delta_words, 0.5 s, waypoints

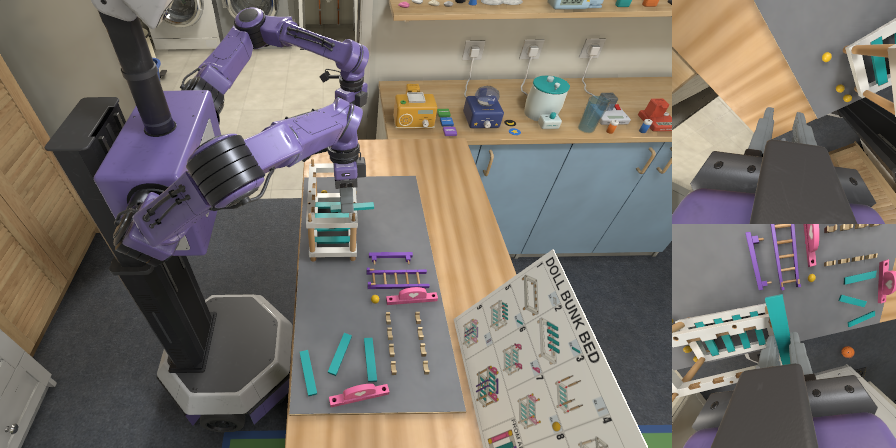R 18 700 730, 5 98 -18, 4 -18 -98, 19. L 37 736 1122, 0 100 0, -66 -1 -75, 30. Base. Camera 926, -1 72 69, 100 1 0

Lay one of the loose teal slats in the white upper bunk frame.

R left 48 down 34 away 51 tipnear 2 cw 2 close 19 L right 0 tipaway 0 B500500500
